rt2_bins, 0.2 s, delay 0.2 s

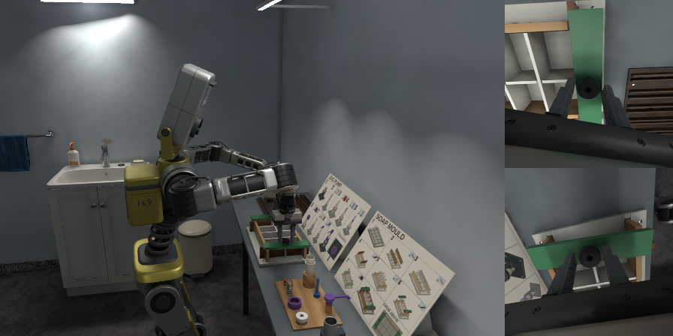R 463 -5 902, 0 0 -100, -99 12 0, 39. L 501 271 901, 0 0 -100, 40 92 0, 39. Base. Camera -83 -1272 1620, 29 91 -29, 95 -30 0

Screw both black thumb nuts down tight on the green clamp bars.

0 128 128 128 128 128 172 165 128 128 128 129 129 170 164 128 128 128
